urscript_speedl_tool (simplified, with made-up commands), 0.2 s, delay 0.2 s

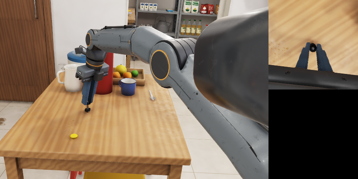R -171 446 951, -19 97 16, 64 0 77, 20. Camera 1250, 2 38 93, 100 -6 0

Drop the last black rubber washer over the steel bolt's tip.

speedl(in_tool([-0.001, 0.000, 0.003, 0.00, 0.00, 0.00]), a=5)
rq_move(175)
